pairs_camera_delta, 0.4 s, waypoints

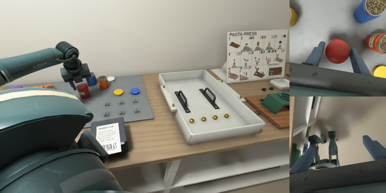R 453 58 15, 0 78 63, 71 44 -55, 110. L -320 -55 666, -14 54 83, 90 -29 34, 58. Base. Head 45 39. Camera 454, 0 -78 -63

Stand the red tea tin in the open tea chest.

L: position x=+0 y=-4 z=-4 grip=-18 | base forward=+0 left=+0 turn_left=+0.0
